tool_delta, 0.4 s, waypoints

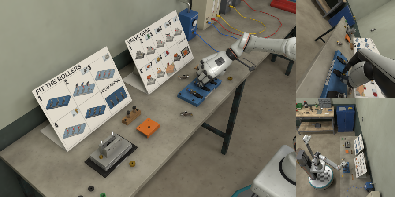R 284 1047 1287, -34 90 28, -78 -10 -61, 0, tips 21 51 177, 23 80 179, 9 62 97, -14 58 87, -30 57 78. Base. Camera 1099, 0 67 75, 100 0 0

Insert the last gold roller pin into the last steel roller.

R495500492502500503508t500495500i499507500m500500504r500500503l500500502
